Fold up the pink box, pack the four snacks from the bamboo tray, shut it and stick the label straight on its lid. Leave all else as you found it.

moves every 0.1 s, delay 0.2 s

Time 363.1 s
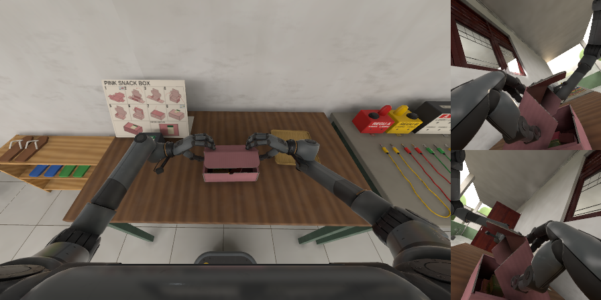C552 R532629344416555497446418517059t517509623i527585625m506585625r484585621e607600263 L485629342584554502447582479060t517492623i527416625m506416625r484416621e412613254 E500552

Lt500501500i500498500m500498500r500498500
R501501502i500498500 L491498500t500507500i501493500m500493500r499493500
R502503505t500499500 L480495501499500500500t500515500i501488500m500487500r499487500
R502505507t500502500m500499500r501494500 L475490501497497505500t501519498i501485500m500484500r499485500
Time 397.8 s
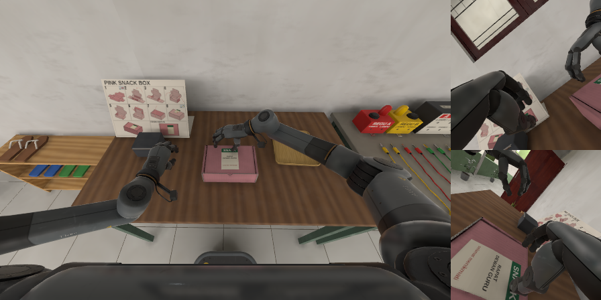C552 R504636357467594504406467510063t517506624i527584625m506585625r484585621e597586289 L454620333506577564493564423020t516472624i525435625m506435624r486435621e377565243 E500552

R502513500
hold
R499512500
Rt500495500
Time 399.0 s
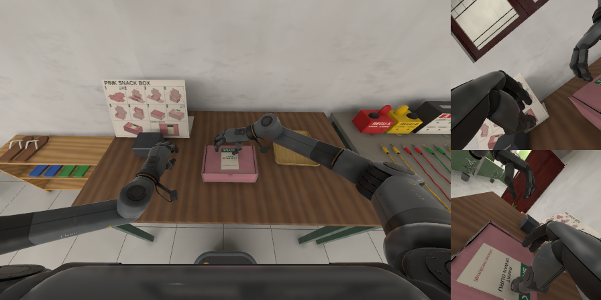C552 R503636352467594504406466510063t515506623i527584625m506585625r484585621e599586287 L454620333506577564493564424020t516472624i525435625m506435624r486435621e377565244 E500552

R499513500t503500501
hold
R499507499t503501501
R498501498
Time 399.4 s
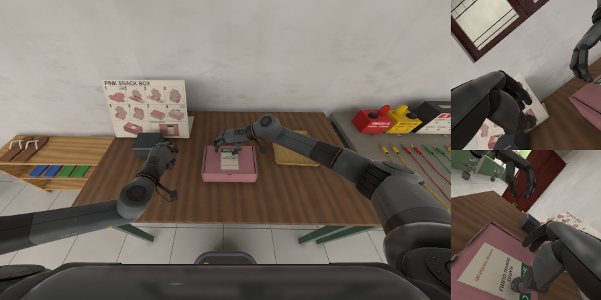C552 R503636353468595504406468510061t515507623i527584625m506585625r484585621e599586288 L454621333506577564493564424020t516472624i525435625m506435624r486435621e377565244 E500552

R495499491t504500500
R492500483
R494505484
R497511492t501500500
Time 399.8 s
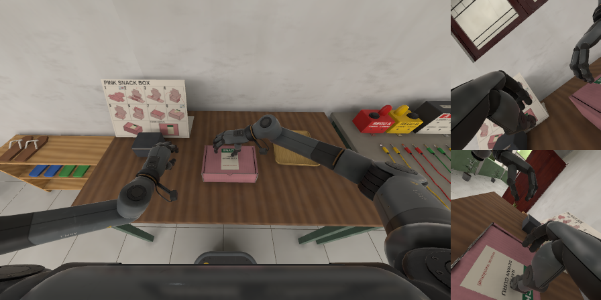C552 R502636349467594504406467510061t518508624i527584625m506585625r484585621e600585286 L454621333506577563493564423020t516472624i525435625m506435624r486435621e377565243 E500552

R499512498
hold
R499512500t502499501
hold
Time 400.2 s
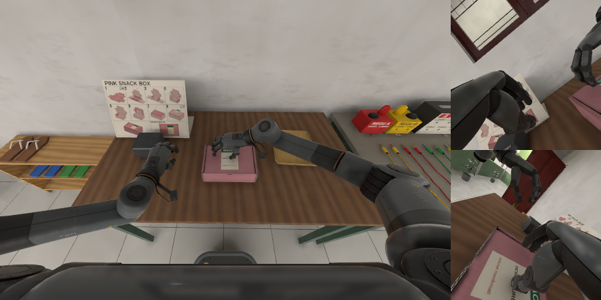C552 R501637347467594504406467510059t517509623i527584625m506585625r484585621e600586286 L454620333506577564493564424020t516472624i525435625m506435624r486435621e377565244 E500552

R499506499t501498501
R499500498
R498498491
R497499482
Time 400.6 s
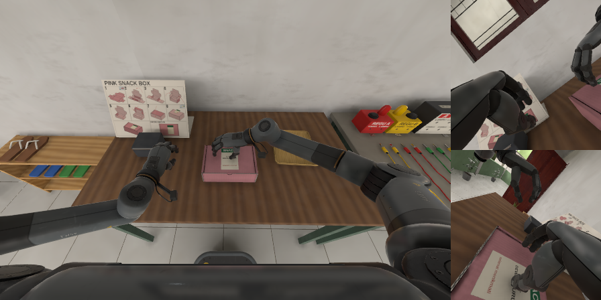C552 R501636346468595504406468510059t517509624i527584625m506585625r484585621e601585285 L454621333506577564493564423020t516472624i525435625m506435624r486435621e377565243 E500552

R498505483t500499500
R500511492
R501513499
R500513500
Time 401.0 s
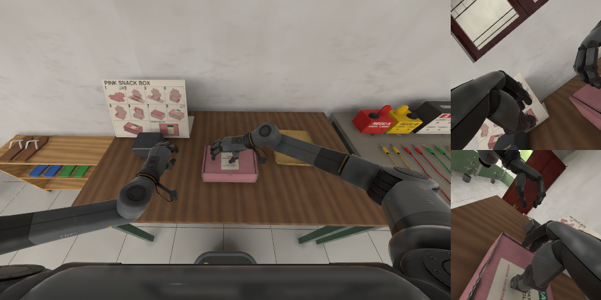C552 R500636341466594504406466510060t516509624i527584625m506585625r484585621e603586283 L454620333506577564493564424020t516472624i525435625m506435624r486435621e377565243 E500552

Rt502497500
R499512500t502496500
R499506500
R499500499t502495500
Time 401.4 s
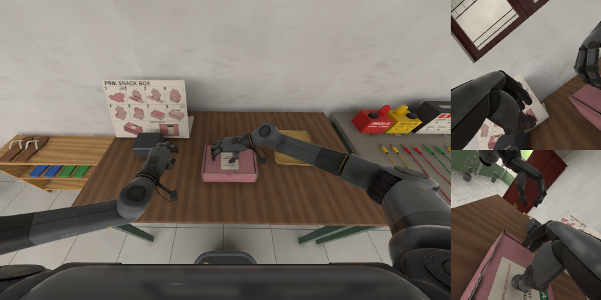C552 R500637342468595504406467510058t516511624i527584625m506585625r484585621e603585284 L454621333506577564493564424020t516472624i525435625m506435624r486435621e377565244 E500552

R499498491
R500499481t502495500
R500505482t501497500
R500511492t500499500
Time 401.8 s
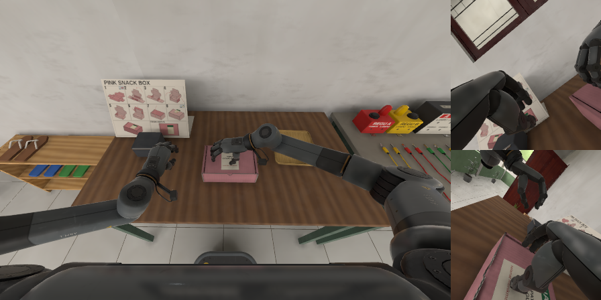C552 R500636337467594504406467510062t518506624i527584625m506585625r484585621e606585281 L454621333506577564493564423020t516472624i525435625m506435624r486435621e377565243 E500552

R500513499t501500500
hold
R499512500499500501500
hold
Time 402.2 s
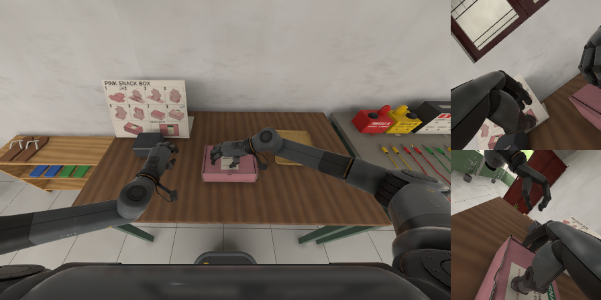C552 R500637336467594504406467510060t516508623i527584625m506585625r484585621e606585282 L454621333506577564493564424020t516472624i525435625m506435624r486435621e377565244 E500552

hold
R501499499 Lt500501500i500499500m500499500r500499500
R506486499 Lt500506500i501493500m500493500r499493500
R521475499500501502500 Lt500512500i501488500m500488500r499488500
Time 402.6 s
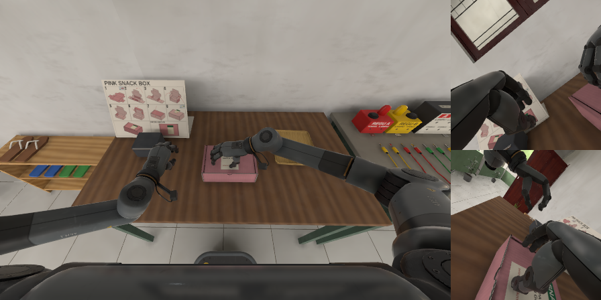C552 R501637336468595504406468511059t516509623i527584625m506585625r484585621e606585282 L454621333506577564493564424020t516472624i525435625m506435624r486435621e377565244 E500552

R538473497500502500500t500501500 Lt501516500i501484500m500484500r499487501
R549479495500502499500t499501500 Lt501514500i501487500m500486500r499487500
R552484495499502499500 Li501492500
R553488496499503499500t499501500
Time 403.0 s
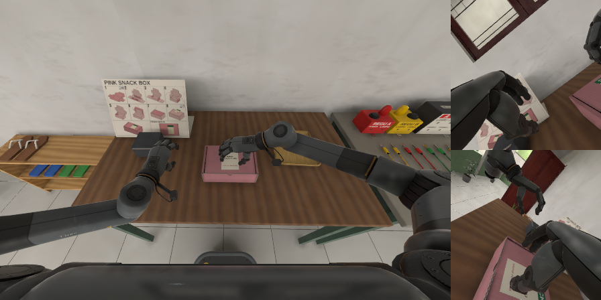C552 R512628334468595504406467512061t518507623i527584625m506585625r484585621e614579276 L454621333506577564493564423049t517485624i526421625m506421624r485421621e377565243 E500552

R552489496499503498500
R553488495499502498500
R554488495500502498500
R553488495500502498500
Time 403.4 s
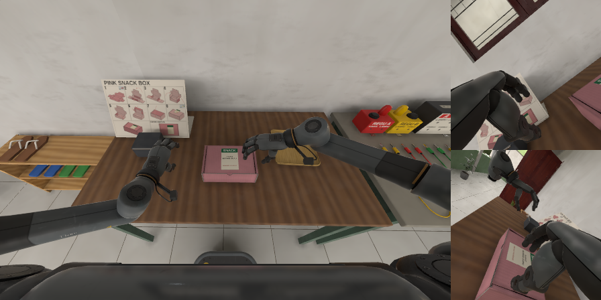C552 R538622332470595505406470517060t517508623i527584625m506585625r484585621e626567260 L454621333506577564493564423060t517491624i527415625m506415624r484415621e377565243 E500552

R551489495499502498500e510478473
R545490496499502498500
R535493497
R519496499
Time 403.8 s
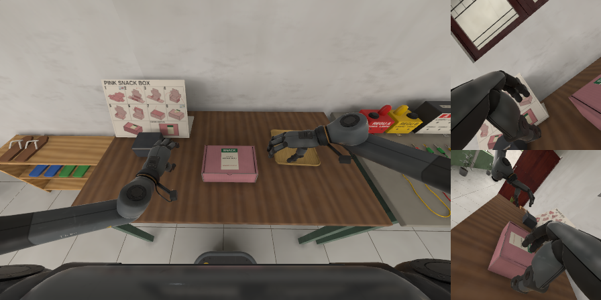C552 R559616330473596506406472520060t517508623i527584625m506585625r484585621e631557249 L454620333506577564493564423060t517491624i527415625m506415624r484415621e377565243 E500552

hold
hold
hold
R500500500500501500500
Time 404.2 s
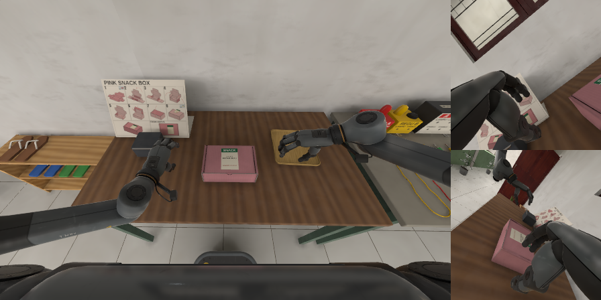C552 R564615330473596506406472520060t517508623i527584625m506585625r484585621e631555247 L454620333506577564493564423060t517491624i527415625m506415624r484415621e377565243 E500552

hold
L500500499
L500499498
L500498498
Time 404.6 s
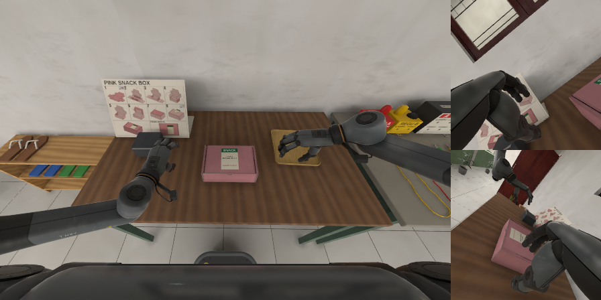C552 R564615330473596506406472521060t517508623i527584625m506585625r484585621e631555247 L454620333506577564493564423060t517491624i527415625m506415624r484415621e377565243 E500552

hold
L500500499
hold
hold
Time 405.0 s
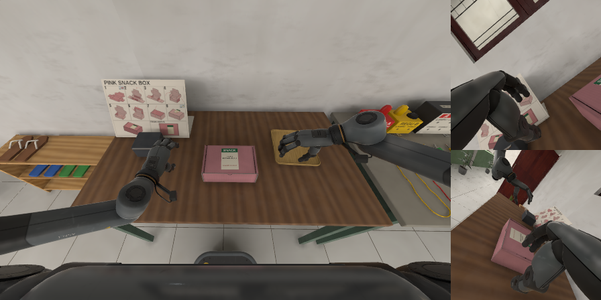C552 R564615330473596506406472521060t517508623i527584625m506585625r484585621e631555247 L454620332506577564493564423060t517491624i527415625m506415624r484415621e377564243 E500552

hold
hold
hold
hold
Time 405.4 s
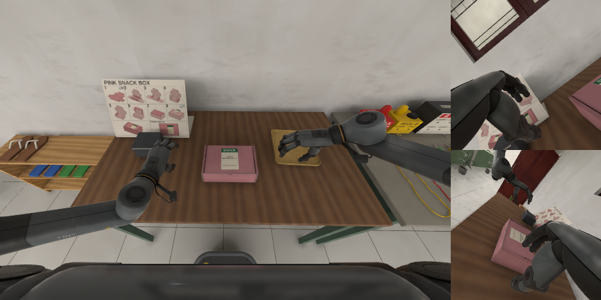C552 R564615330473596506406472521060t517508623i527584625m506585625r484585621e631555247 L454620332506577564493564423060t517491624i527415625m506415624r484415621e377564243 E500552

hold
hold
hold
hold
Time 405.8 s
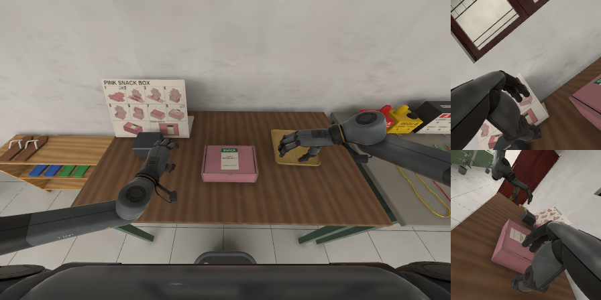C552 R564615330473596506406472521060t517508623i527584625m506585625r484585621e631555247 L454620332506577564493564423060t517491624i527415625m506415624r484415621e377564243 E500552

done
